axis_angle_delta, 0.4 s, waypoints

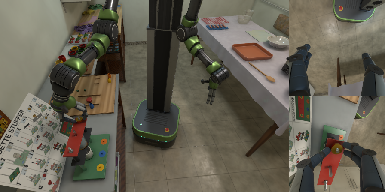R 708 -249 232, -12 15 -98, -63 76 19, 31, tips 0 -25 145, 12 23 146, -12 24 147. L 170 390 24, 0 0 -100, -100 0 0, 126, tips 0 75 145, 12 -74 147, -12 -74 147. Base. Camera 1054 168 809, -68 -20 -70, -26 97 -2

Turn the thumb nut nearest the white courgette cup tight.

right position: 0.0 0.0 0.0; rotation: 0.10 -0.01 0.99 0.8; gripper: 2.3; thumb: 0.0 0.4 0.0; index: 0.0 -0.5 0.0; middle: 0.0 -0.5 0.0
left position: 0.0 0.0 0.0
base: 0.0 0.0 0.0
